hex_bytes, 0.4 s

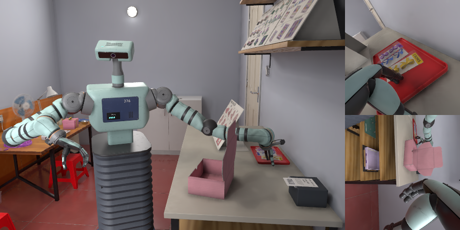R -385 400 1002, 17 84 -51, 95 0 33, 56, tips 13 5 105, 18 73 105, 4 74 105. L 524 553 1403, 27 96 -4, -12 -1 -99, 79, tips 12 7 104, 18 -85 106, 4 -86 105. Base. Camera 573, 0 20 98, 100 2 0

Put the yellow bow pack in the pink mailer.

8008008008008008004DB80080080080080080080080080084A7B66E58008008000638008008008008008008007F47F3800800800
